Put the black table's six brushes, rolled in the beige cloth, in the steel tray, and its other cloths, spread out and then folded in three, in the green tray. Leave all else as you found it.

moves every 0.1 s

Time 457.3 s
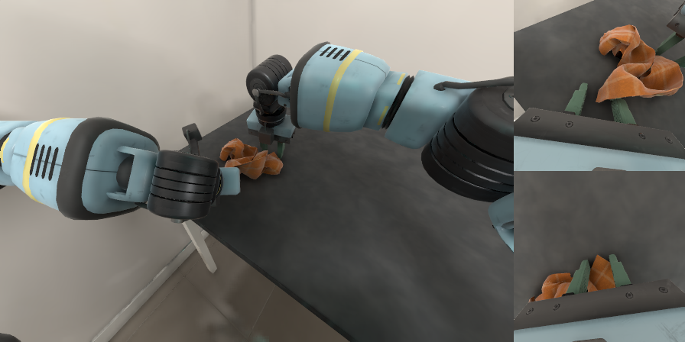C543 R512580352510597522591500458036e561524286 L477578325499571571600500502043e401534294 E506543

R500504500500500500497 L500501506
hold
R500503500
hold
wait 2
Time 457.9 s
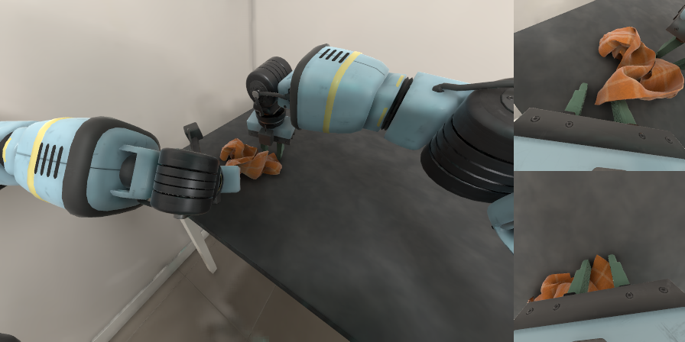C543 R512580352510597522591500458034e561525286 L477578326499571571600500501043e401534294 E506543

R500503500500500500503
hold
R501503500500500500497
hold
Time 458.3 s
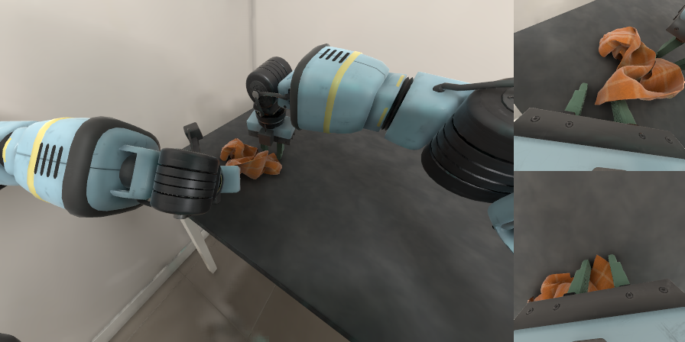C543 R512580352510597522591500458033e562525286 L477578326499571571600500501043e401534294 E506543

R500503500500500500496 L500500500500500500492
hold
hold
hold
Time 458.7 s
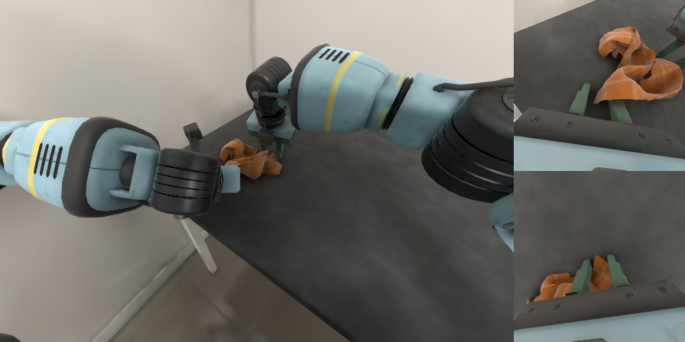C543 R512580352510597522591500458030e562525286 L477578326499571571600500501035e401534294 E506543

R500503500500500500494 L499500501500500500492
R499503499
R499503499500500500494 L499500500500500500493
R499503498 L499500500
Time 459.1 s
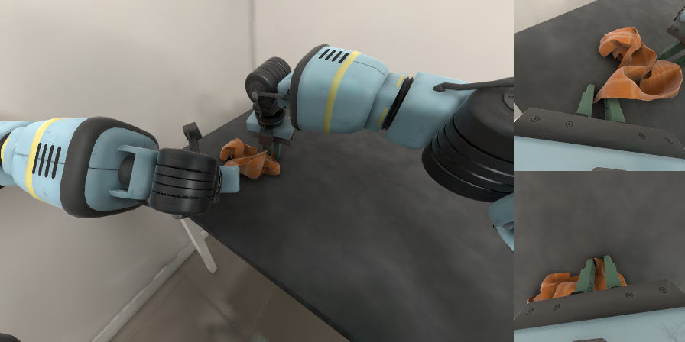C543 R511580351511597522591500457018e562524286 L477578326499571571600500501020e401534294 E506543

R499503498499500500494 L498500500500500500493
L498500500
R499503498500500500494 L498500501500500500494
R499503497500500500494 L498500501500500500494
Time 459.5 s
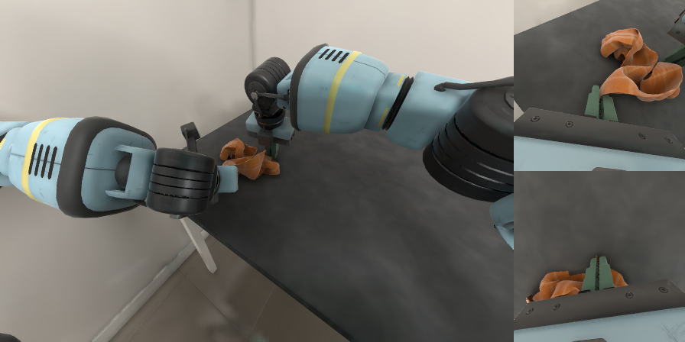C543 R511580351511597522591500457003e562524286 L476578326499571571600500501004e400534293 E506543

R499503498500500500495 L499500500500500500495
hold
hold
hold
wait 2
